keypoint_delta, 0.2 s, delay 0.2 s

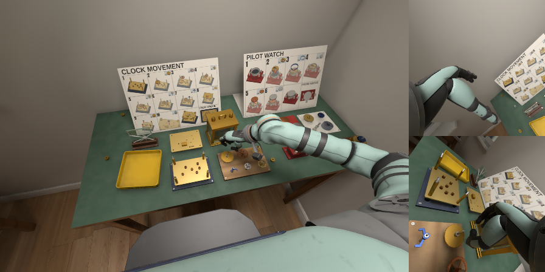R 99 561 345, -6 100 3, -88 -7 47, 7, tips 15 25 91, 15 54 91, 5 36 63. L -299 86 408, 0 100 0, 21 0 -98, 81, tips 13 10 103, 18 -89 104, 3 -90 105. Base. Head -12 53. Camera 651, 0 81 58, 100 0 0

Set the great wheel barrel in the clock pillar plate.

R500510500496499502504499498t499500499i500496499m500500499 L500500500 B500500500
